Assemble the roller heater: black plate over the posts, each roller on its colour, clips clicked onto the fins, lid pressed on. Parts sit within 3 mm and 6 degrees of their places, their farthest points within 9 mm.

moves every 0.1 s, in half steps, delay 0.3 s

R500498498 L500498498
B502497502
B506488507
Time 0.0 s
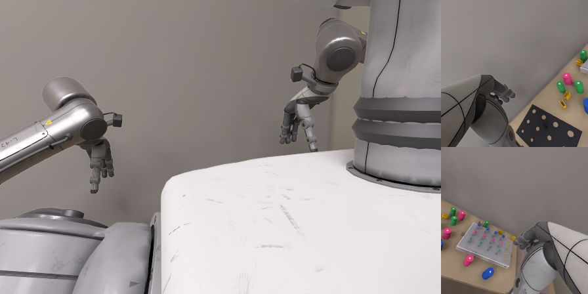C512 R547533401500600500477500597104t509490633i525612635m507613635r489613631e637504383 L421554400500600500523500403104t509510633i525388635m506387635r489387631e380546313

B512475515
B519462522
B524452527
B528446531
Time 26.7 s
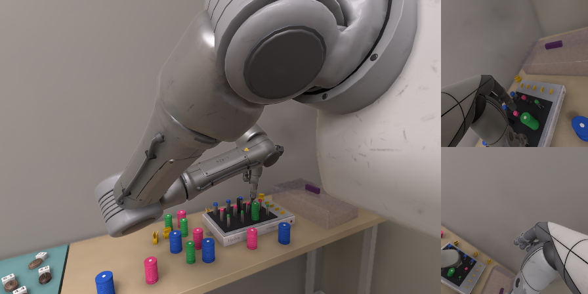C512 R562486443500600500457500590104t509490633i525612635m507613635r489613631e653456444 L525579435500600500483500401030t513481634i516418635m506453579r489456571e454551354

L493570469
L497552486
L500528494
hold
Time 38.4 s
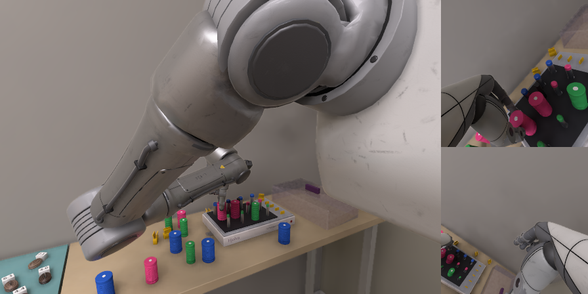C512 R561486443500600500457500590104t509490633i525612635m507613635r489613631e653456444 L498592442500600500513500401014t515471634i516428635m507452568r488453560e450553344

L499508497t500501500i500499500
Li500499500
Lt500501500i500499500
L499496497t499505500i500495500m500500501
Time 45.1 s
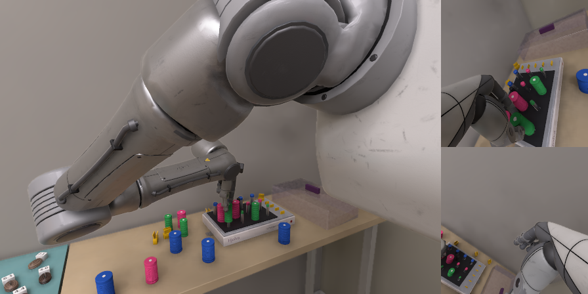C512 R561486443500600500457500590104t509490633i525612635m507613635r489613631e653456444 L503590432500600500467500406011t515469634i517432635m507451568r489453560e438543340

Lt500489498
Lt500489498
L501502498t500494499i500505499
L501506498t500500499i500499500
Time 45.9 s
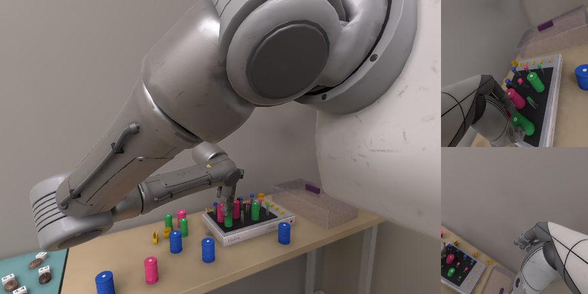C512 R561486443500600500457500590104t509490633i525612635m507613635r489613631e653456444 L503593432500600500467500406013t515470634i516431635m507451568r489453560e439545339

L501496498t499504500i500495500m500500501
L501492498t499508499i500492500m500501506r500502505
L499480497t499506500i500492500r500503507
L499464497m499500506r500503507
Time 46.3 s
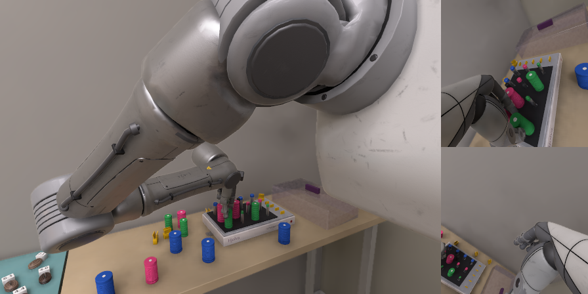C512 R561486443500600500457500590104t509490633i525612635m507613635r489613631e653456444 L504594432500600500467500406015t515472634i517430635m507451568r489453560e440546338

L496444498m499500506r500501506
L489426500m500500506
L471428503m500501505r500500503
L448456505m500500502
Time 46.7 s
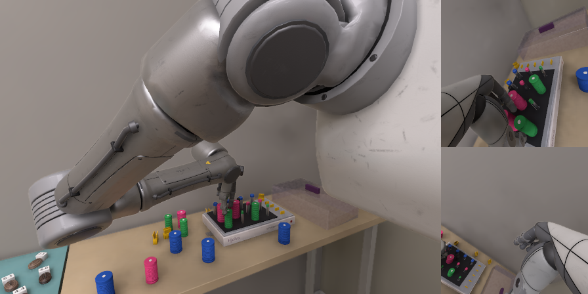C512 R561486443500600500457500590104t509490633i525612635m507613635r489613631e653456444 L503589432500600501467501406025t514478634i517421635m507452574r489457567e439544339

L430492508m500500501
L416528509
L410550509
L410558509
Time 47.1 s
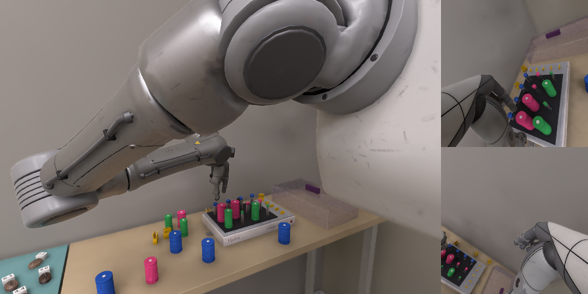C512 R561486443500600500457500590104t509490633i525612635m507613635r489613631e653456444 L496578433500600501467501406025t514478634i517421635m507453580r489457571e433536340

L415556508
L421552509
L437542507
L457528504e496492500
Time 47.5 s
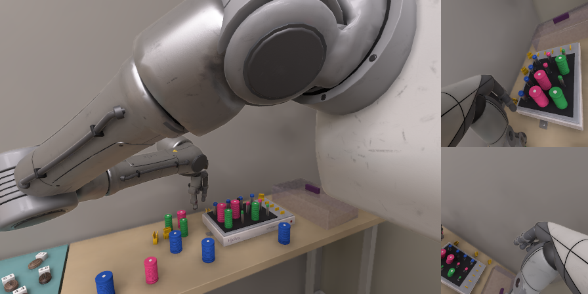C512 R561486443500600500457500590104t509490633i525612635m507613635r489613631e653456444 L478588435500600500467500406025t514478634i517421635m507453580r489457571e429533333

L476516501
hold
hold
hold
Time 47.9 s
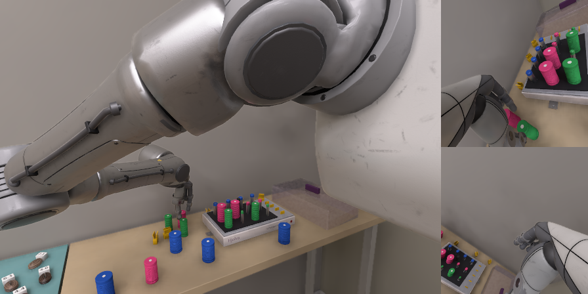C512 R561486443500600500457500590104t509490633i525612635m507613635r489613631e653456444 L466596437500600500467500406025t514478634i517421635m507453580r489457571e428532331

hold
L501506498t500499500
L501514498t501496500i500504500
L501526498
L503532499t501496500
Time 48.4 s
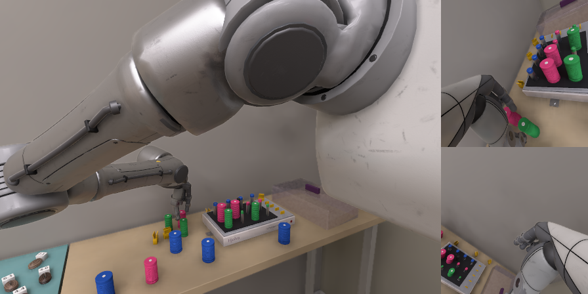C512 R561486443500600500457500590104t509490633i525612635m507613635r489613631e653456444 L466597437500600500467500406025t514478634i517421635m507453580r489457571e428532331

L503528499t501497500i500504500
L503516499t500497500i499504500
L501506498t500497500i499504500
Lt501497500i500504500
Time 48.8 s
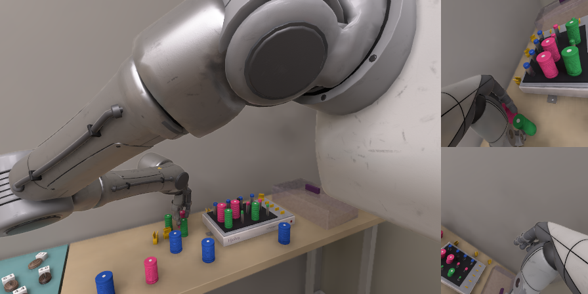C512 R561486443500600500457500590104t509490633i525612635m507613635r489613631e653456444 L466603437500600500467500406019t515474634i517424635m507453580r489457571e429534331

Lt500497500i500505500
L501496498t500497500i500505500
L501488498t501496500i500502500
L501474498t500497499i501503499
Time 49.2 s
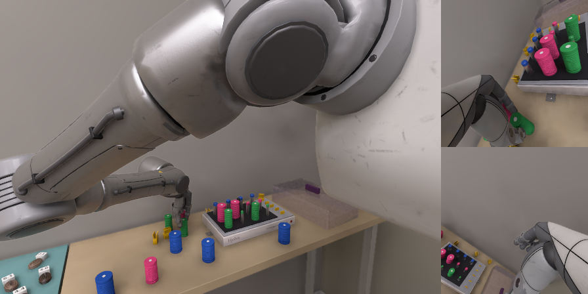C512 R561486443500600500457500590104t509490633i525612635m507613635r489613631e653456444 L466604437500600500467500406014t515471634i516429635m507453580r489457571e430536331

L503446499t500493498i501507498m500500497r500500497
L509420499t500491498i501510497
L527404498t500490498i501510497m500500496r500500497
L546404497t501490498i502510497m500500497r500500497
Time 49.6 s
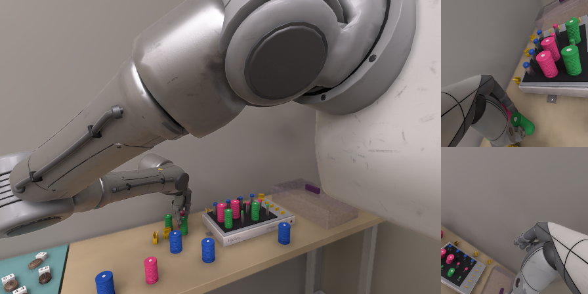C512 R561486443500600500457500590104t509490633i525612635m507613635r489613631e653456444 L466601437500600500467500406012t515470634i517431636m507453580r489457571e429535331

L574418498t501490497m500500497r500500497
L596440498t500490497m500500497r500500497
L610458500498500499500t500490497m500500497r500499497
L614470501t501490497m500500497r500499497
